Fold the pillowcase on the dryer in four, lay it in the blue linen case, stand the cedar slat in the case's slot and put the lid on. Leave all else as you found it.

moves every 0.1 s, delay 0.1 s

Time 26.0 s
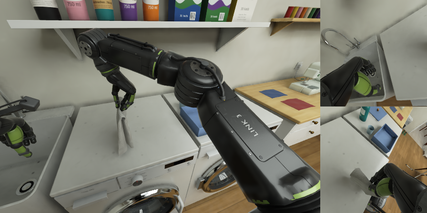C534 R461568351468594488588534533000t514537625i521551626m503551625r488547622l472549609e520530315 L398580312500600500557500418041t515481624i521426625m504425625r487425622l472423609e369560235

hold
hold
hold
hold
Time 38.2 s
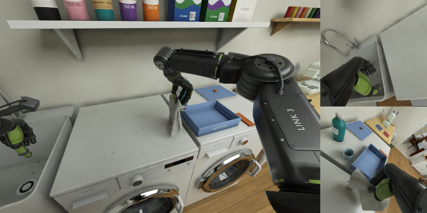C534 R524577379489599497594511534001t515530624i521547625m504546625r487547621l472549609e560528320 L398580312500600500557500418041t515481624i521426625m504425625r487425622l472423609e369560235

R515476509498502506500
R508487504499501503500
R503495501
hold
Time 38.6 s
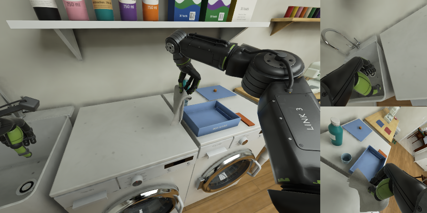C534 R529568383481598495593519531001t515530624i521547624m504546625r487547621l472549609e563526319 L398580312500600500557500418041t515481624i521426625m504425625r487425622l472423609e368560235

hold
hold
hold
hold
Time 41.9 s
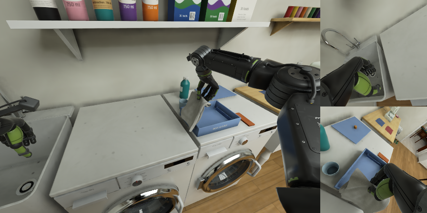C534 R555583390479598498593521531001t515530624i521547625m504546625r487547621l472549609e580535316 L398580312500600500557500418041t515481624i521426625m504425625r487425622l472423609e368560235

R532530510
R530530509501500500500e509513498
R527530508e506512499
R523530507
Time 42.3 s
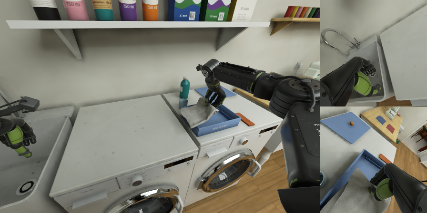C534 R569596395479598499593521531001t515530624i521547625m504546625r487547621l472549609e586541316 L398580312500600500557500418041t515481624i521426625m504425625r487425622l472423609e368560235

R521529506501501500500
R519527505
R516523504
R512519503
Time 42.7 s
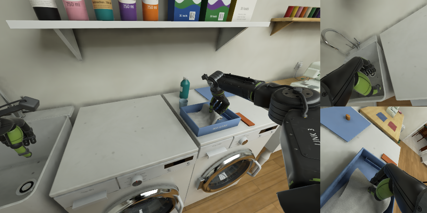C534 R578610398479598500593521531001t515531624i521547625m504546625r487547621l472549609e587548316 L398580312500600500557500418041t515481624i521426625m504425625r487425622l472423609e368560235

R508512502
R505506501
R501502499
R500500499
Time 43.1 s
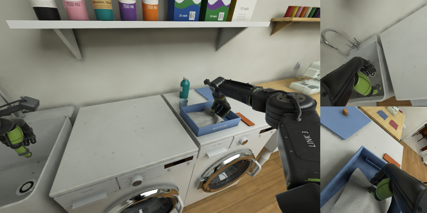C534 R583616399479598500593521531001t515531624i521547625m504546625r487547621l472549609e587552317 L398580312500600500557500418041t515481624i521426625m504425625r487425622l472423609e368560235

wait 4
R499498499
hold
hold
hold
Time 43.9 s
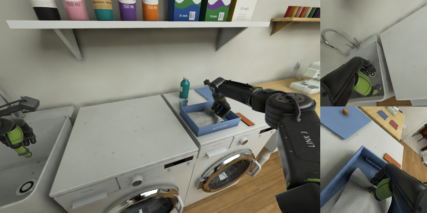C534 R582617399479598500593520531001t515531624i521547625m504546625r487547621l472549609e587552317 L398580312500600500557500418041t515481624i521426625m504425625r487425622l472423609e368560235

Rt504531487i498485492m501494496r500503501l499503501 Lt500497500i500501500m500501500r500501500l500501500
R501498499t501512496i500505500m500512500r499513502l497514502 Lt500492499i500504499m500502499
R502498499t500487500i500528502m500528501r499530502l498527502 Lt500498500i500501500m500501500
R503497500t500477501i500533501m500537502r500532501l502533499 Lt500501500
R503496500t499472501i499527499m501528499r501521499l503524498
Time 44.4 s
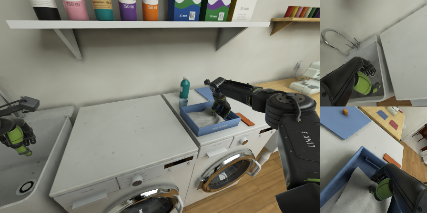C534 R583616400479598500593520531019t515529623i521563626m503565626r486567624l469568612e587552317 L398580312500600500557500418034t515476624i521428625m504426625r488426622l472424609e368560235

R503495500t500485500i500515498m501513498r501509498
R503489500t500496500i500506499m501503499r501505498l501504499
R503483499r500504499 L501499499t500501500
R502479496 L506498503498499497500
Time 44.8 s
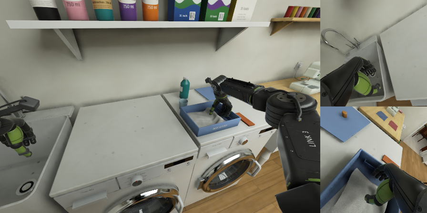C534 R584613400479598500593520531061t515509624i521584625m504584625r488583622l472586610e587551317 L398580312500600500557500418037t515479624i521427625m504426625r488426622l472424609e368560235

R500476493500499500500e505486495 L512496508495499494500
R498466489500498500500 L521495515491498490500
R496458484500496499500 L530494521487497486500
R492464481501490498500 L535494524485497483500
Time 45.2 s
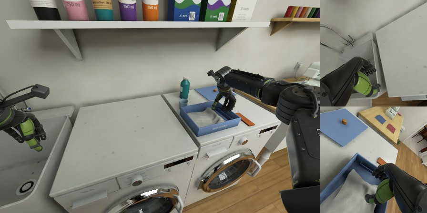C534 R584601397479598500592520533060t515509624i521585625m504585626r487585621l472587609e590545314 L405578317512599490559484420038t515480624i521427625m504426625r488426622l472424609e371559243

R488475478502483498500 L537493526485497482500
R484487476502477498500 L538493526485497482500e523461530
R481495475502473497500 L537493525485497483500e524455525
R480498474503471496500 L534491524486495483500e529478530
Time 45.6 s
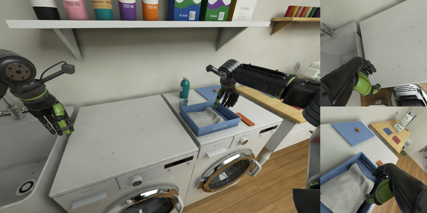C534 R578592387483599498580515558060t515509624i521585625m504585626r487585621l472587609e600541305 L423575327538587468553451431038t515480624i521427625m504426625r488426622l472424609e381552261

R479500475503470496500 L533495523487496484500e532497533
R479500476503470497500 L524497518491497488500
R479499475503470497500 L515498511494498492500
R479499474503471497500e515508483 L506498503497499496500
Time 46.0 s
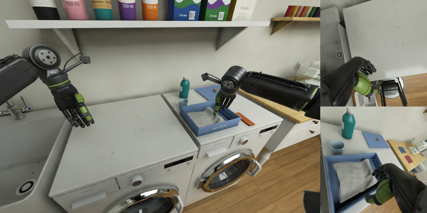C534 R570592376491600497547507588060t515509624i521585625m504585626r487585621l473587609e610545296 L436573336556570456544430444038t515480624i521427625m504426625r488426622l472424609e394546273

R479499474503471497500e513505483
R479499474502471497500e512507484
R480500474502471497500 L499499499
R480500475502470498500
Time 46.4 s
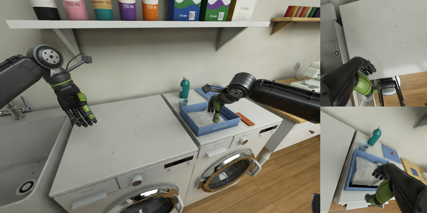C534 R561592366497600499504501600060t515509624i521585625m504585626r487585621l473587609e616548289 L437573337558568455542428445038t515480624i521427625m504426625r488426622l472424609e396546276

R480500475501470499500
R480499474500470499500
R479499474500470500500
R479500474500470500500
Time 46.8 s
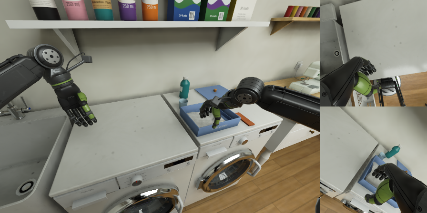C534 R552592355500600501459499591060t515509624i521585625m504585626r487585621l473587609e619552284 L437573337558568455542428445038t515480624i521427625m504426625r488426622l472424609e396546276

R480500474500470500500
R480500474499470500500
R480499475499470500500
R480499475500470500500
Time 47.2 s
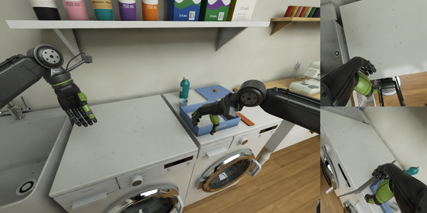C534 R543593344500600501423500564060t515509624i521585625m504585626r487585621l473587609e621554282 L437573337558568455542428445038t515480624i521427625m504426625r488426622l472424609e396546276

R480500475500470500500
R481499475500471500500e494492509
R482499477499474500500e494490510
R486499483499480500500
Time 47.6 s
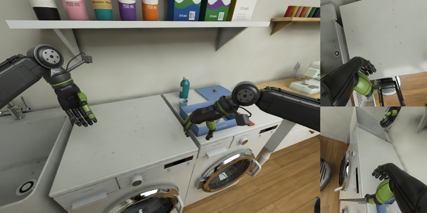C534 R535593334500600501403500525060t515509624i521585625m504585626r487585621l473587609e619552285 L437573337558568455542428445038t515480624i521427625m504426625r488426622l472424609e396546276

R491500488500487500500
R496499494500494501500
hold
hold
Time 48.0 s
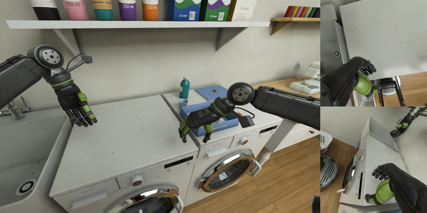C534 R532593330499600501400499508060t515509624i521585625m504585626r487585621l473587609e617550287 L437573337558568455542428445038t515480624i521427625m504426625r488426622l472424609e396546276

hold
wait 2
L498499498
L497499498
hold
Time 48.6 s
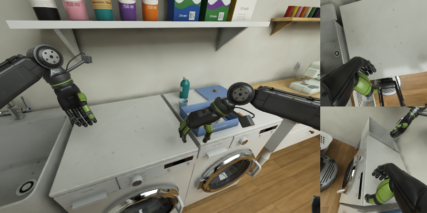C534 R532593330499600500400499508060t515509624i521585625m504585626r487585621l473587609e617550287 L437573337558568455542428445038t515480624i521427625m504426625r488426622l472424609e396546276

hold
hold
B500499500
B500496502
B500490504
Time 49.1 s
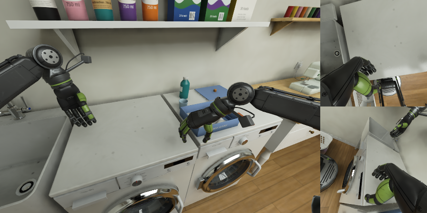C534 R532593330499600500400499508060t515509624i521585625m504585626r487585621l473587609e617551287 L437573337558568455542428445038t515480624i521427625m504426625r488426622l472424609e396546276

B500483506
B500477507
B500472509
B500466511
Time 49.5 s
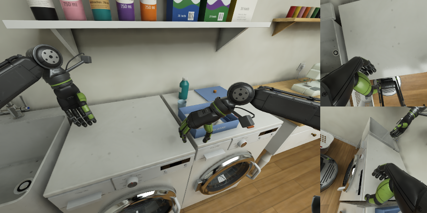C534 R532593330499600501400499508060t515509624i521585625m504585626r487585621l473587609e617550287 L437573337558568455542428445038t515480624i521427625m504426625r488426622l472424609e395547276

B500461514
B500456515
B500453516
B501448518
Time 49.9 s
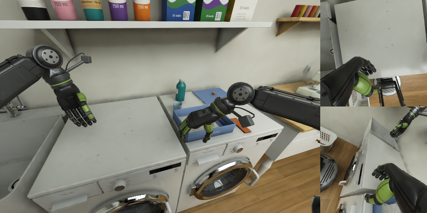C534 R532593330499600501400499508060t515509624i521585625m504585626r487585621l473587609e616550286 L437573337558568455542428445038t515480624i521427625m504426625r488426622l472424609e394547276

B501445519
B501442520
B501439521
B500438521
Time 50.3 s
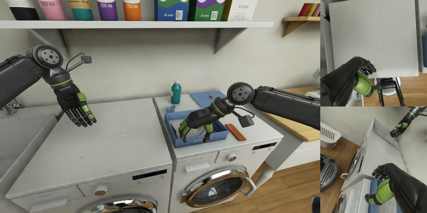C534 R532593330499600500400499508060t515509624i521585625m504585626r487585621l473587609e615550286 L437573337558568455542428445038t515480624i521427625m504426625r488426622l472424609e393547276

B500437521
B501436522
B501435522
B501436522
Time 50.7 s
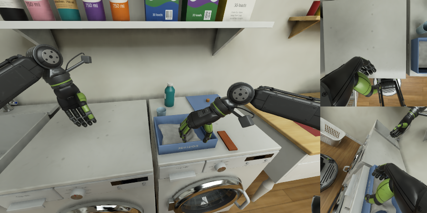C534 R532593330499600501400499508060t515509624i521585625m504585626r487585621l473587609e615551286 L437573337558568455542428445038t515480624i521427625m504426625r488426622l472424609e393547276

B501437522
B501438521
B500441520
B500444519
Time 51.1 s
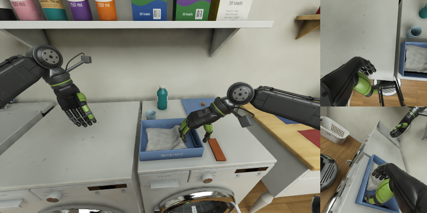C534 R532593330499600500400499508060t515509624i521585625m504585626r487585621l473587609e614550286 L437573337558568455542428445038t515480624i521427625m504426625r488426622l472424609e393546275

B500448518
B501450517
B501455516
B500459514
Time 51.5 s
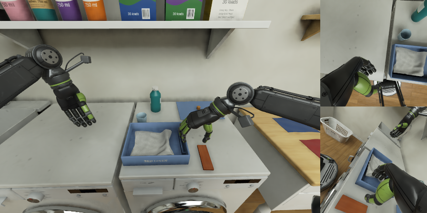C534 R531593330499600501400499508060t515509624i521585625m504585626r487585621l473587609e615550286 L436573337558568455542428445038t515480624i521427625m504426625r488426622l472424609e393547275

B500464512
B500470510
B500476508
B500481506
